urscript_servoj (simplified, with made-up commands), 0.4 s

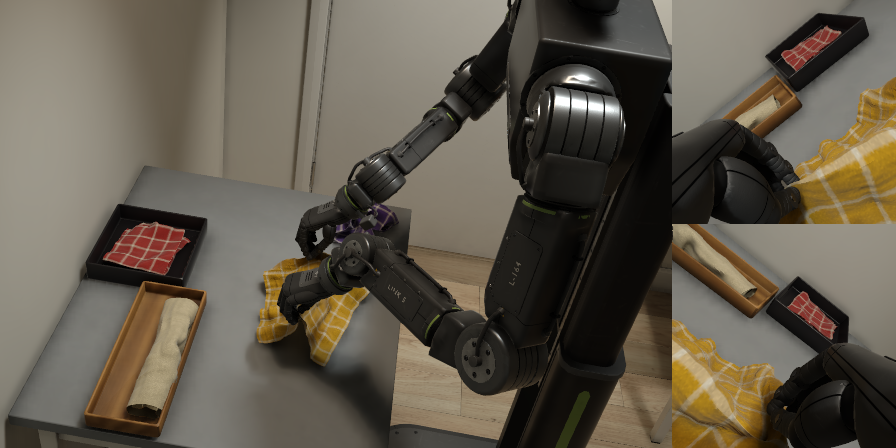R joints 12 31 -63 103 -9 -60 74, 389 -75 83, 0 11 -99, 100 0 0, 0, tips 13 43 101, 19 47 105, 3 48 105, -10 44 103, -23 46 92. L joints 1 24 -48 103 -12 -59 60, 388 74 83, 0 -11 -99, -100 -1 0, 0, tips 14 -39 101, 19 -50 105, 4 -47 104, -10 -44 102, -23 -45 92. Torso joints 918. Base. Camera 286 1093 1111, 5 -78 -63, -98 -15 11
right: servoj([0.2115, 0.5431, -1.1033, 1.7956, -0.1563, -1.0550, 1.2970])
right: rq_move(255)
right: set_thumb([0.013, 0.043, 0.101])
right: set_index([0.019, 0.047, 0.105])
right: set_middle([0.003, 0.048, 0.105])
right: set_ring([-0.010, 0.044, 0.103])
right: set_little([-0.023, 0.046, 0.092])
left: servoj([0.0113, 0.4161, -0.8316, 1.7934, -0.2078, -1.0211, 1.0556])
left: rq_move(255)
left: set_thumb([0.014, -0.039, 0.101])
left: set_index([0.019, -0.050, 0.105])
left: set_middle([0.004, -0.047, 0.104])
left: set_ring([-0.010, -0.044, 0.102])
left: set_little([-0.023, -0.045, 0.092])
set_torso([0.918])
set_base([0.000, 0.000, 0.0000])

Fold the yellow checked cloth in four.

right: servoj([0.2585, 0.5867, -1.0774, 1.9109, -0.0626, -1.1474, 1.2452])
right: set_thumb([0.014, 0.051, 0.096])
right: set_index([0.017, 0.038, 0.101])
right: set_middle([0.003, 0.043, 0.103])
left: servoj([0.0599, 0.4280, -0.8266, 1.8978, -0.1418, -1.1434, 1.0155])
left: set_thumb([0.015, -0.049, 0.096])
left: set_index([0.017, -0.039, 0.101])
left: set_middle([0.004, -0.044, 0.103])
